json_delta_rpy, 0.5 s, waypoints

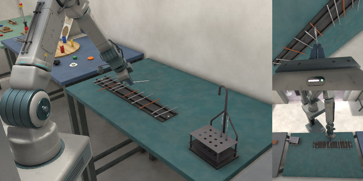R 647 -119 902, 51 -19 -84, 83 38 41, 3. Base. Camera -561 -548 1522, 84 28 -46, 28 -96 -7

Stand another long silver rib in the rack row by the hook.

{"arm": {"position": {"x": -77.3, "y": -81.0, "z": 29.4}, "rotation": {"roll": 25.1, "pitch": -8.7, "yaw": -30.4}, "grip": 0.00}}
